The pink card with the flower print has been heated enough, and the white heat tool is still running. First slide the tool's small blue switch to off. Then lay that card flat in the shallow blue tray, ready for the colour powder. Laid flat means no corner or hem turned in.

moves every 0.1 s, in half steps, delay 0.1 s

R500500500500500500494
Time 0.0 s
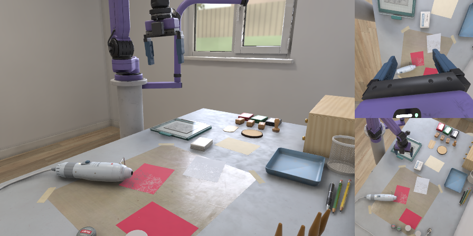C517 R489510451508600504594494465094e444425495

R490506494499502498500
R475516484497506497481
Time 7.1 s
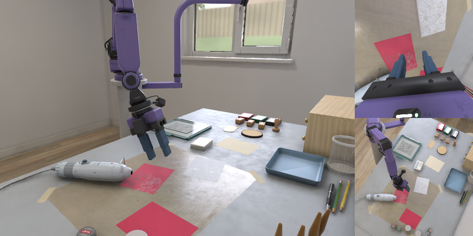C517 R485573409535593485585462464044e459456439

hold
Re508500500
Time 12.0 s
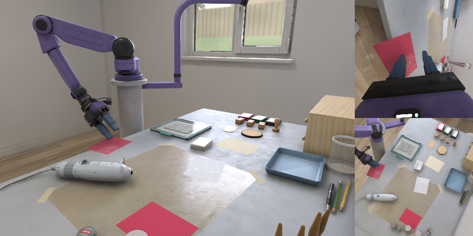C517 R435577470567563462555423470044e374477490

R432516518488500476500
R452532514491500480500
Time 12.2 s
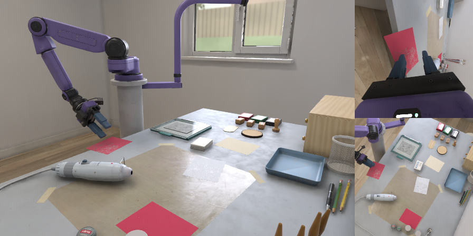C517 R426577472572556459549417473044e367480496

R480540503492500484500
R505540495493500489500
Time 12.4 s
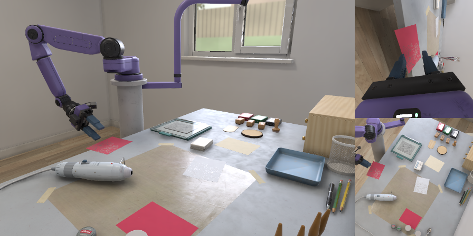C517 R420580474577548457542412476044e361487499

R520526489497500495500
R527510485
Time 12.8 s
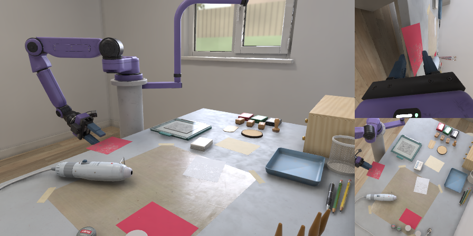C517 R424586472579542456537409480044e361497497

R507500496
hold
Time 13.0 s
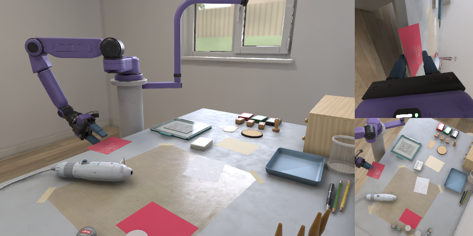C517 R426586471579542456537409480044e361497496

hold
R500500500500500500460
R500500500500500500460
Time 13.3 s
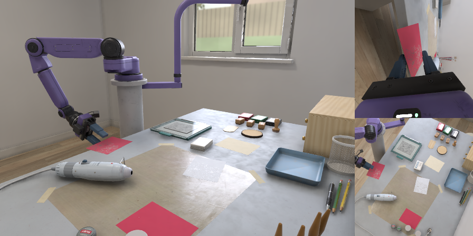C517 R426586471579542456537409480044e362497496

R500500500500500500460
hold
R500500500500500500468
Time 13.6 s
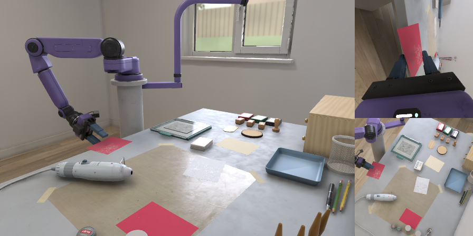C517 R426586471579542456537409480032e362497496

hold
R502498499
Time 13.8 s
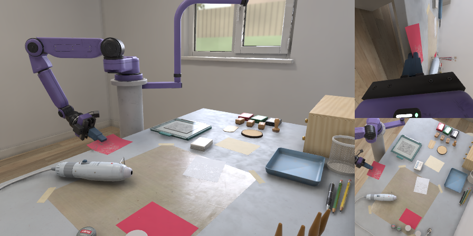C517 R426586471579542456537409480002e362497496

R511486495501500502500
R524472488503500505500
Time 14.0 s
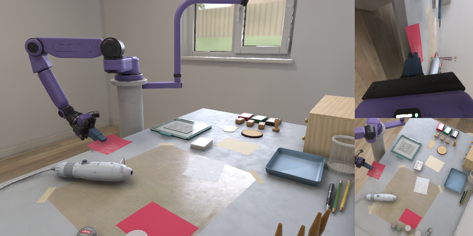C517 R426586471579542456537409480002e362497496

R541456481504500507500
R552444476504500509500
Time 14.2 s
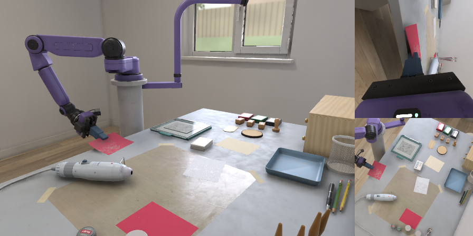C517 R428583469578544456539410478002e363493493

R559442474507500511500
R565444473507500511500
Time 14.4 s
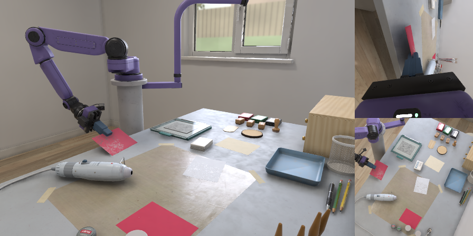C517 R434577467577548457542412477002e368486489

R572448473505500511500
R575456477505500511500
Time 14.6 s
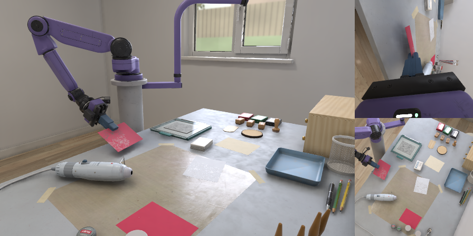C517 R441571463574553459546415474002e376477482

R571468480505498511500e600444449
R563476482504498509500e614448462
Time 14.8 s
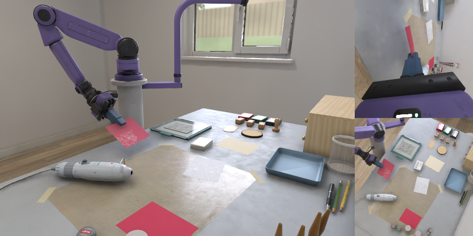C517 R448566461572556460549417473002e386470476

R563480482504500509500e625450474
R568482482505498511500e637450479
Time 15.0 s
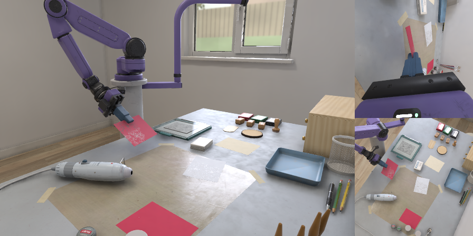C517 R457563459570561462554421471002e399464471

R574480481505498511500e644450483
R581480479505498511500e652452489
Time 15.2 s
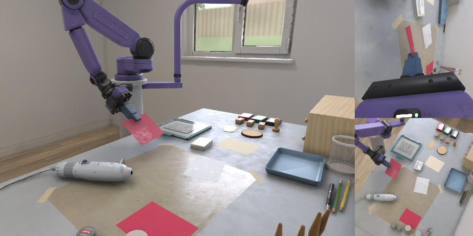C517 R464561457567565464557424470002e414458469

R589480477505498513500e656452497
R593480476507498513500e652454504
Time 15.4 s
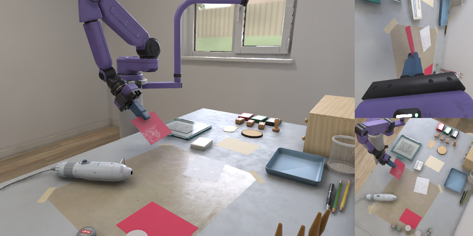C517 R473558454565568466561427468002e431453467

R595482477507498513500e641460511
R595488475506496515500e627468513
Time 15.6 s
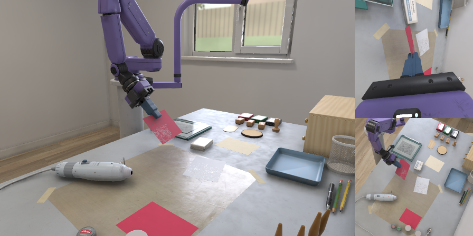C517 R484556451561573469564431467002e448447468

R595490475506496515500e616476517
R597492475504500509500e600486518
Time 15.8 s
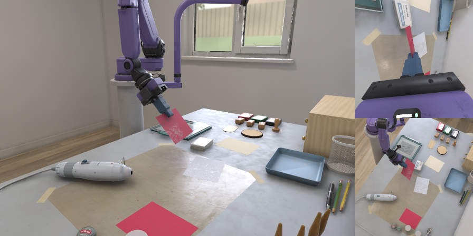C517 R494555448557577471569436466002e463444469

R599496474e584498507
R598500472499502498500e576506497
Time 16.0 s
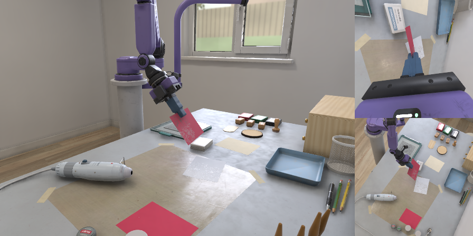C517 R505554446554580473571440465002e474442471

R598502472497504495500e570512492
R598506471496506493500e568518491
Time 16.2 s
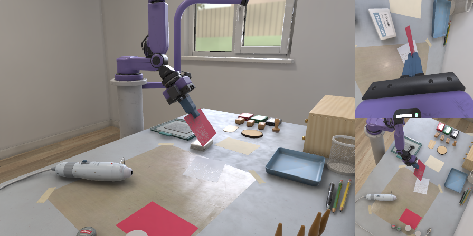C517 R516554443554580473571439464002e483442471

R598510471496506493500e565524489
R596514471496506493500e565528489
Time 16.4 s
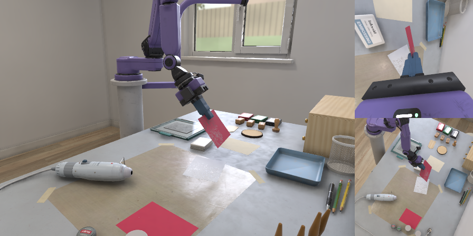C517 R528554439555578470569437463002e491444470

R594516472494504493500e562532490
R594518472494504493500e558536493
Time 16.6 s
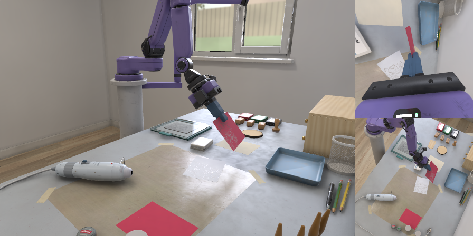C517 R539556436557576468566435463002e498447469

R595518469496506493500e558540500
R595520469497506495500e554542501
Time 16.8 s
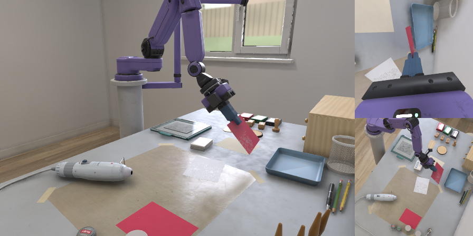C517 R549558433558574465564432463002e505451469

R596520471497506495500e552544501
R593518470496506493500
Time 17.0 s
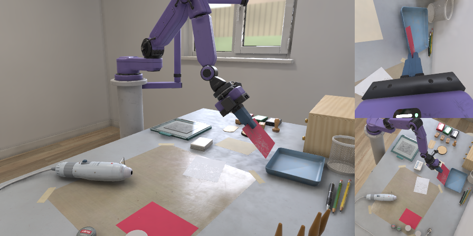C517 R561560430559572463561431462002e511456469

R593518468494504493500
R582516473495504495500
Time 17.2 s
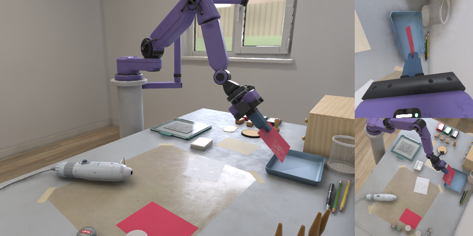C517 R571562427560570461558429462002e516461470

R560512478497504497500
R533508485
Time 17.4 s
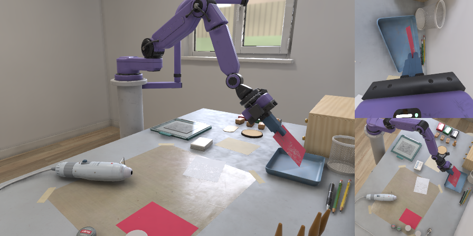C517 R581563424561568459556427462002e521466471

hold
R498502494
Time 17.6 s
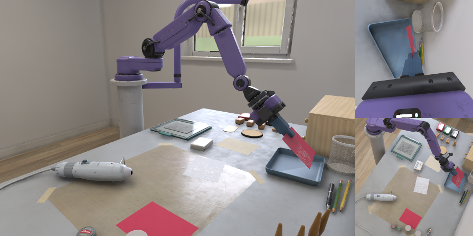C517 R586564423561568458556426462002e523469471

R497502497499500498500
hold
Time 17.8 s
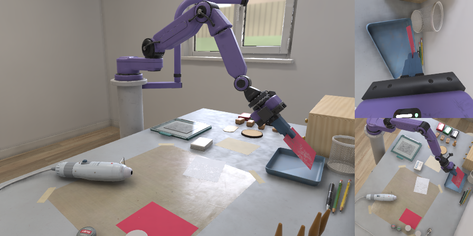C517 R586564423561567458556426462002e523469471

hold
hold
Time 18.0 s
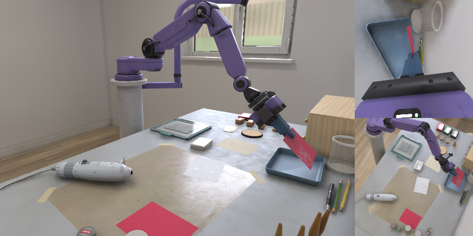C517 R586564423562567458555426462002e523470471

hold
R500510500501500502500
R502522499
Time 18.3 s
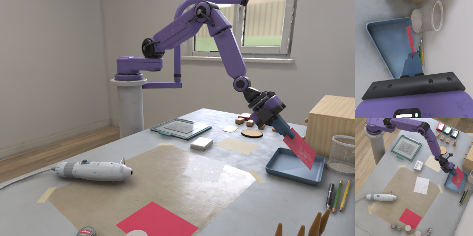C517 R586565422561567458555426462002e523470471

R500536500503500503500
R497544503505500505500
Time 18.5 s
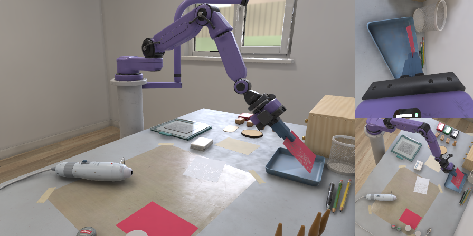C517 R586568422561568459556427462002e524472470

R491544506506498507500
R484536510506500509500
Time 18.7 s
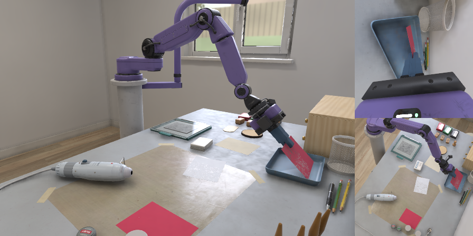C517 R585572423560570460557428461002e524475469

R482530511506500509500
R485528512506500509500
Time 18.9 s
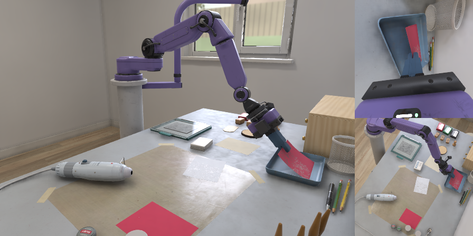C517 R583577424557573462560432459002e525477469

R489520507506500507500
R493514506
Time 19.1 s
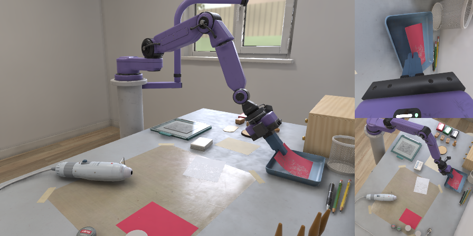C517 R582579425555575464562434457002e525478468

R497508503501500502500
hold
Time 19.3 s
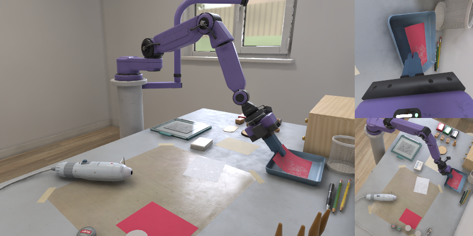C517 R581581426554576464563435457002e525479468

R500500500
hold
R500500500500500500516
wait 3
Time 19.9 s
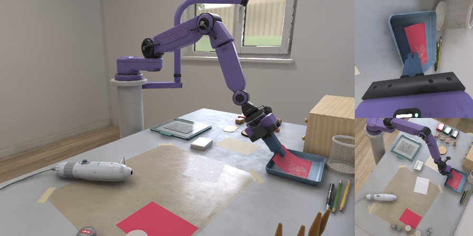C517 R581581425554576464563435457002e525479468

hold
hold
